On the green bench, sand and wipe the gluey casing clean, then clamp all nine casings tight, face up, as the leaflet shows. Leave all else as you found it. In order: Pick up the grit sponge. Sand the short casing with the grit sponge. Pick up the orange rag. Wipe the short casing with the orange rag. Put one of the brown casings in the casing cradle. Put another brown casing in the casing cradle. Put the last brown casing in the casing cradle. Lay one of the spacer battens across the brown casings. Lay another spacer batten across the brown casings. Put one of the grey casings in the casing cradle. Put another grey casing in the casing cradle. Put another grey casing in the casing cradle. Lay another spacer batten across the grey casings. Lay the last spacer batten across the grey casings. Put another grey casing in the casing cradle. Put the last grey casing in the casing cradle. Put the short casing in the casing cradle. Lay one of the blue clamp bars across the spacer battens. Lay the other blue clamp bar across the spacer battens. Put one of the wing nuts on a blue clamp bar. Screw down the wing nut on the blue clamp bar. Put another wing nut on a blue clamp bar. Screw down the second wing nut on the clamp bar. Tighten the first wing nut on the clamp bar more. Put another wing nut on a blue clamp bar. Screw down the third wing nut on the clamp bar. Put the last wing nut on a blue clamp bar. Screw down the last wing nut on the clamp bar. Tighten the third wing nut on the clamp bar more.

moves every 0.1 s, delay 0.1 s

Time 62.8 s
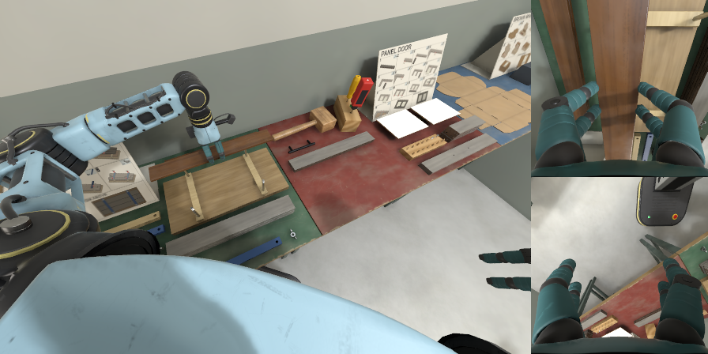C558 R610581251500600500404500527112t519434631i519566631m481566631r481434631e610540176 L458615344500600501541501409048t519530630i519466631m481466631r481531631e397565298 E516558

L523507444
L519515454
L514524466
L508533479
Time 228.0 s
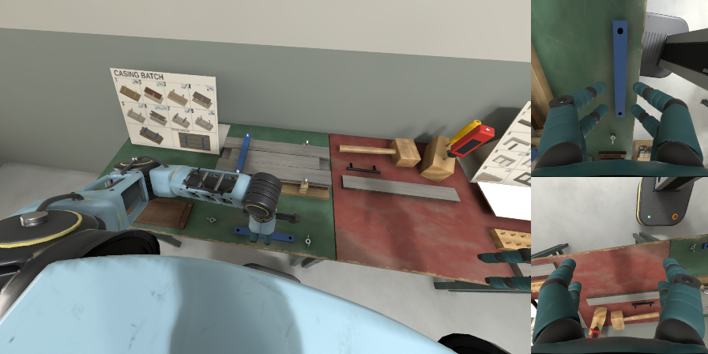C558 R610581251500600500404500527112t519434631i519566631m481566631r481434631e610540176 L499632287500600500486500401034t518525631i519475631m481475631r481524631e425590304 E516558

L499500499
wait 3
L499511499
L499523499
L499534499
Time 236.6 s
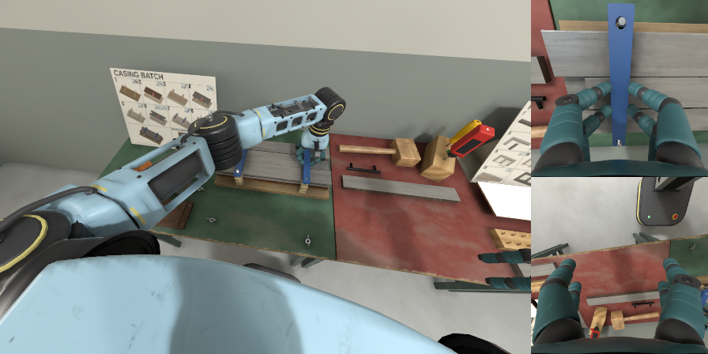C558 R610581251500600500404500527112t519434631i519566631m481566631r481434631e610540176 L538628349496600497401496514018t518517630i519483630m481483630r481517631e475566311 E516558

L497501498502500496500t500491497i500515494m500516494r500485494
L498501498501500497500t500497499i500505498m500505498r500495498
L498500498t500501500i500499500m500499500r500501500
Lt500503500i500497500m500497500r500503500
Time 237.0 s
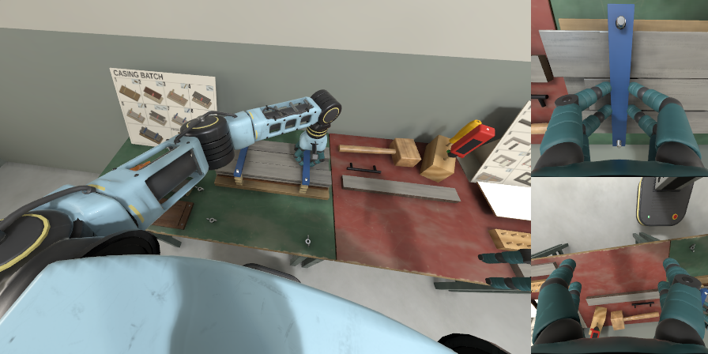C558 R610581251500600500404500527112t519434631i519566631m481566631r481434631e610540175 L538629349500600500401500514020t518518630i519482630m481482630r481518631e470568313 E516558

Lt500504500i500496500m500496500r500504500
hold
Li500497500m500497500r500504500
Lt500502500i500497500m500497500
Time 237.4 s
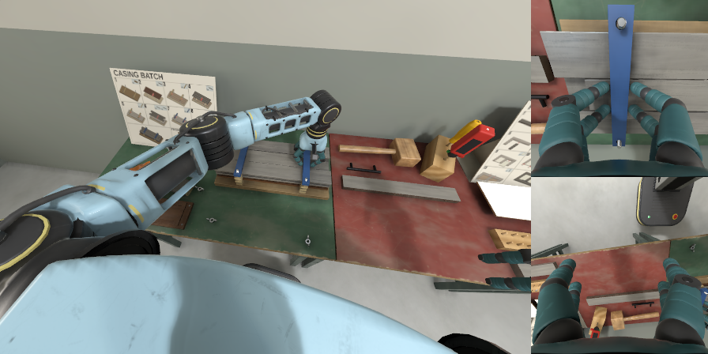C558 R610581251500600500404500527112t519434631i519566631m481566631r481434631e610540175 L538629348500600500401500514027t518522630i519478630m481478630r481522631e470568313 E516558

Lt500502501i500497501r500503500
Lt500502501m500498501
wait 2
L498489499e498492503
L495479499501500500500t500495500i500505500m500505500r500494500
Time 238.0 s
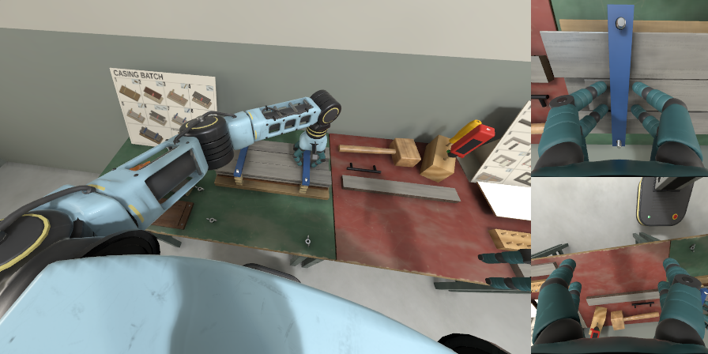C558 R610581251500600500404500527112t519434631i519566631m481566631r481434631e610540175 L538629349500600500401500514033t518525631i519475631m481475631r481525631e470568313 E516558

L482476497r500490500
L466480495t500495500i500505500m500506500r500495500
L448488493t500495500i500505500m500506500r500495500
L436493492t500495500i500505500m500505500r500497500
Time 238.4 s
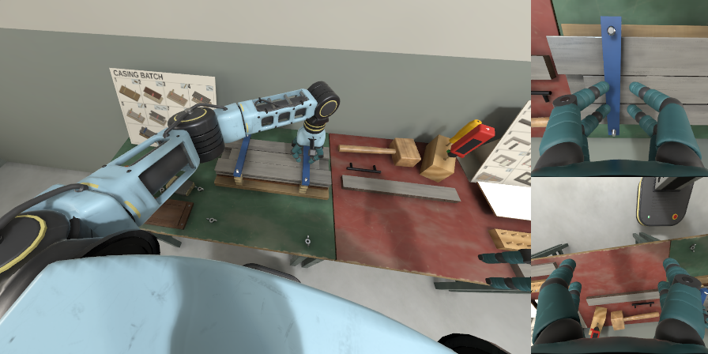C558 R610581251499600500404499527112t519434631i519566631m481566631r481434631e609540176 L533622348500600501401500514024t518520631i519479631m481480631r481518631e462566316 E516558

L431496490t500498499i500502499m500503499
L429496490t500494498i500510497m500510497r500490497
L429496489t500497499i500504499m500504499r500496499
L430496490t500493498i500510497m500511496r500490496e434495487
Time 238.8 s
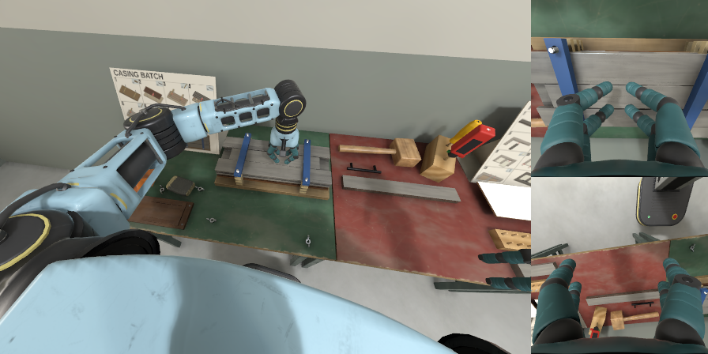C558 R610581251500600500404499527112t519434631i519566631m481566631r481434631e610540175 L512620345501600502401501514015t518515630i519484630m481485630r481515631e439568318 E516558

L430497489t500502501i500497501m500496501r500504501
L429498490499499501500i500496502
L429500490499498501500
L429502490499496501500
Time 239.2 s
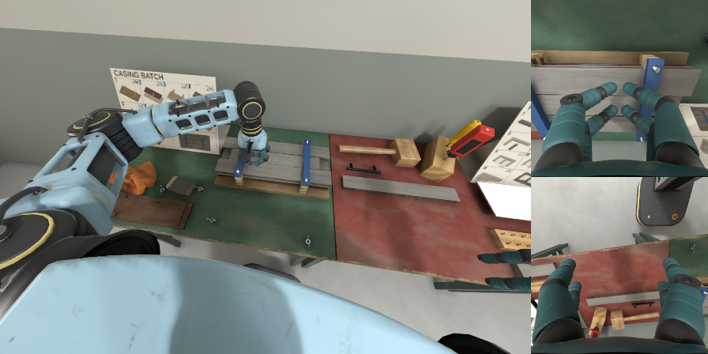C558 R610581251499600500404499527112t519434631i519566631m481566631r481434631e610540175 L488619342501600502401501514010t518513630i519487630m481488630r481512630e416566312 E516558

L430505490499495501500m500499501r500501501
L430508490499493500500
L431510490499491500500
L431512490499489500500
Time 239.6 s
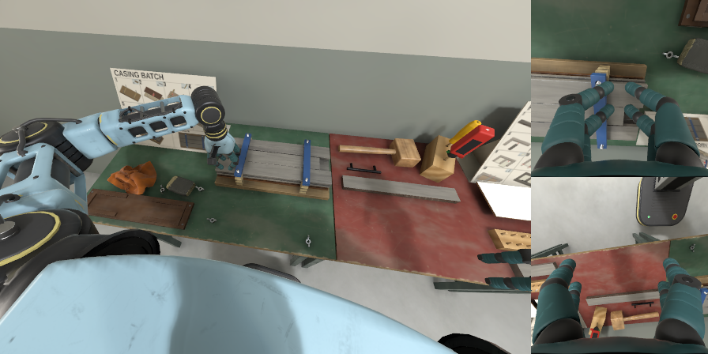C558 R610581251500600500404500527112t519434631i519566631m481566631r481434631e610540175 L464620338501600501400501508014t518515631i519485631m481485631r481515631e397562300 E516558

L432514490499488501500
L432515490499488501500
L432516490500488501500
L433515490500487500500
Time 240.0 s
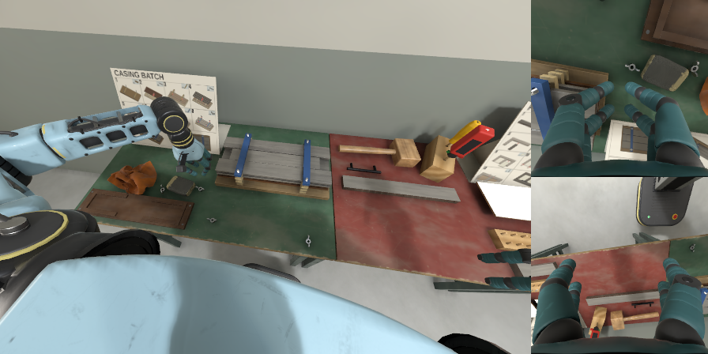C558 R610581251500600500404500527112t519434631i519566631m481566631r481434631e610540176 L441625335501600501400501494014t518515631i519485631m481485631r481515631e385555285 E516558

L433516490500487500500
L433516490500487501500
L435516491500488501500e493484475
L441517491500488501500e495491480
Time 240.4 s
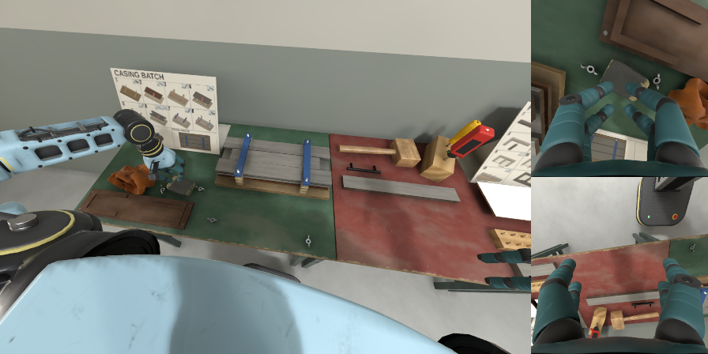C558 R610581251500600500404500527112t519434631i519566631m481566631r481434631e610540176 L417631332501600501402501479014t518515631i519485631m481485631r481515631e379547272 E516558

L457520493500491500500e498498490
L474522495
L488517498500498501500
hold
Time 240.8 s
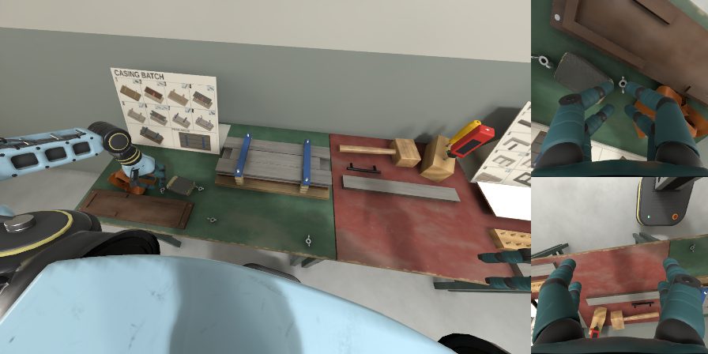C558 R610581251500600500404500527112t519434631i519566631m481566631r481434631e611540176 L401637330501600500405501468014t518515631i519485631m481485631r481515631e378544267 E516558

hold
hold
hold
hold
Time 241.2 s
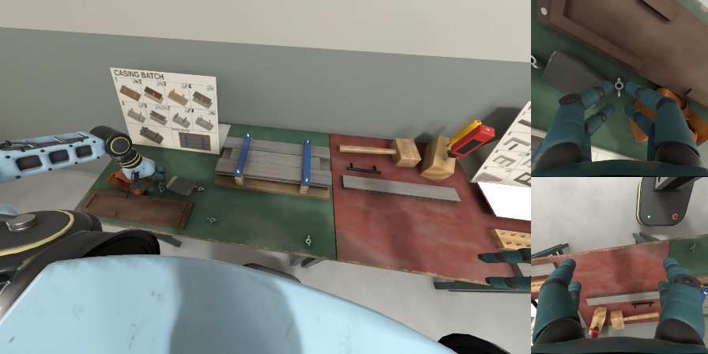C558 R610581251500600500404500527112t519434631i519566631m481566631r481434631e611540176 L400640330500600500405500468014t518515631i519485631m481485631r481515631e378545268 E516558

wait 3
L501499499
hold
hold
L501500500
hold
hold
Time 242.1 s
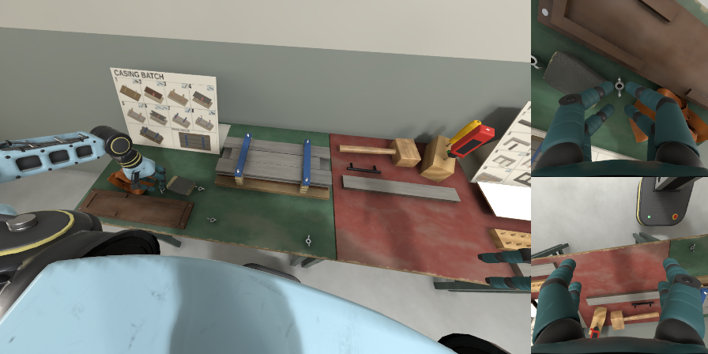C558 R610581251500600500404500527112t519434631i519566631m481566631r481434631e611540176 L400640330500600500405500468014t518515631i519485631m481485631r481515631e378545268 E516558

L500506499
L501513498
L501518498
L501519499500500499500
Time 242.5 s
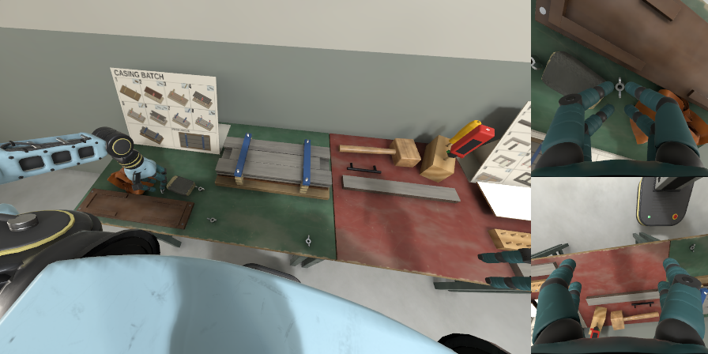C558 R610581251500600500404500527112t519434631i519566631m481566631r481434631e611540176 L400641330500600500405500468014t518515631i519485631m481485631r481515631e378546269 E516558

L500517499
L500515499
L500510499
hold
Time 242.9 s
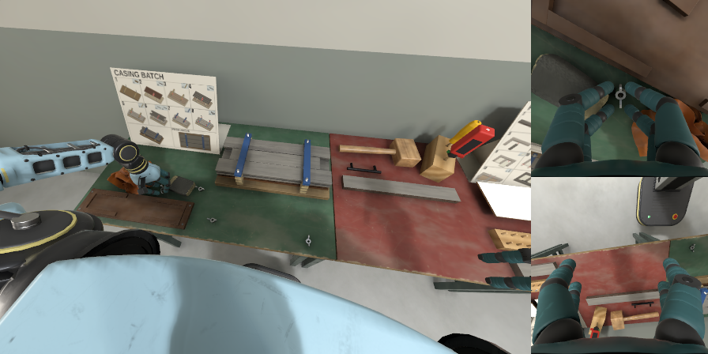C558 R610581251500600500404500527112t519434631i519566631m481566631r481434631e611540176 L400648329501600500405501468014t518515631i519485631m481485631r481515631e379548271 E516558

hold
Lt500496500i500505500m500505500r500495500
hold
Lt500496500i500505500m500505500r500495500
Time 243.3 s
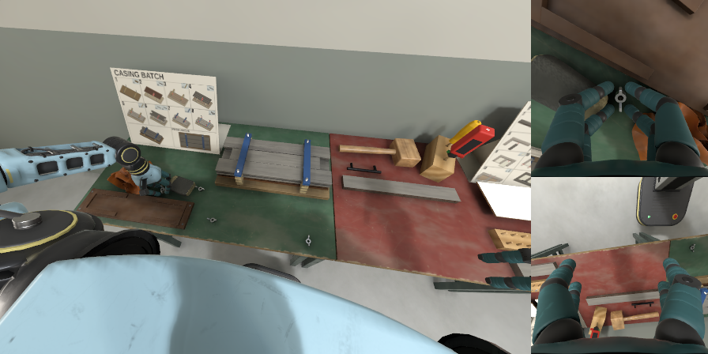C558 R610581251500600500404500527112t519434631i519566631m481566631r481434631e611540176 L401649330501600500405501468013t518514631i519485631m481486631r481514631e379548272 E516558

Lt500496500i500505500m500505500r500495500
Lt500496500i500505500m500505500r500495500
Lt500496500i500505500m500505500r500495500
Lt501500500i500502499m500502499r500498499
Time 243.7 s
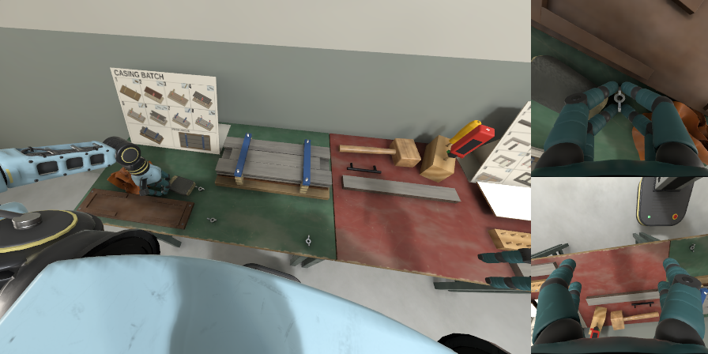C558 R610581251500600500404500527112t519434631i519566631m481566631r481434631e611540176 L400649330501600500405501468001t518509631i519491632m481491632r481509632e379548272 E516558

Lt500496498i500508496m500508496r500492496
Lt500492496i500514493m500514493r500486493
Lt500490495i500516492m500517491r500483491
hold
